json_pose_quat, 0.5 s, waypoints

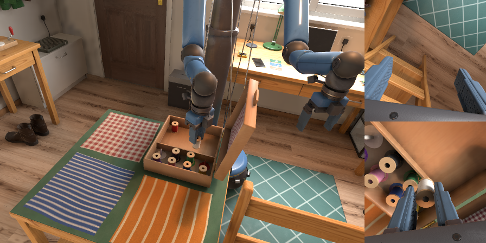R 549 -243 891, 0 0 -100, -60 80 0, 29. L 622 141 995, 0 0 -100, 0 100 0, 94. Base. Camera 1171 -422 1465, -77 15 -62, 13 99 8
{"right": {"position": [0.549, -0.243, 0.891], "rotation": [0.000, -0.317, 0.948, -0.001], "gripper": 0.029}, "left": {"position": [0.622, 0.141, 0.995], "rotation": [0.000, 0.000, -1.000, 0.000], "gripper": 0.094}, "base": [0.000, 0.000, 0.000]}

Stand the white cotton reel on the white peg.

{"right": {"position": [0.537, -0.310, 0.891], "rotation": [-0.001, -0.042, 0.999, -0.002], "gripper": 0.018}}
